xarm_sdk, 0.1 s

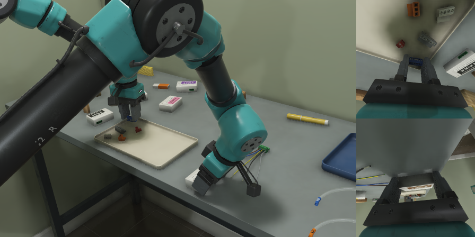R 587 -324 802, 3 50 -87, -100 5 0, 74. L 720 54 824, 1 0 -100, -16 99 -1, 30. Camera -93 -788 1405, 69 56 -46, 59 -80 -8
right.set_servo_cartesian([586.7, -324.5, 802.4, -179.7, 30.0, -92.7])
right.set_gripper_position(670)
left.set_servo_cartesian([719.9, 54.2, 823.9, -179.7, 0.2, -170.7])
left.set_gripper_position(270)

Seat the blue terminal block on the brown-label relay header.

right.set_servo_cartesian([586.5, -324.1, 800.6, -180.0, 29.5, -92.9])
right.set_gripper_position(580)
left.set_servo_cartesian([713.1, 42.4, 839.7, -179.7, 0.2, -174.5])
left.set_gripper_position(0)
